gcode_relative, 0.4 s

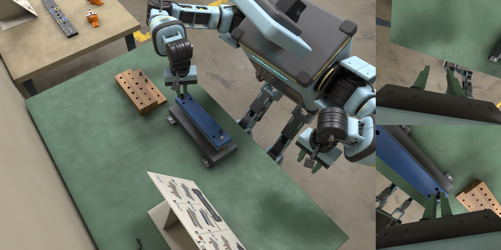R 474 -149 164, 0 0 -100, 81 -59 0, 11. L 371 333 173, 0 1 -100, 0 -100 -1, 42. Base. Camera 916 437 1028, -35 -44 -82, -76 65 -3

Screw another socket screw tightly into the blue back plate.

T1 G91 G1 X0.0 Y4.4 Z-10.9 A-0.1 B0.0 C0.2 S0.0
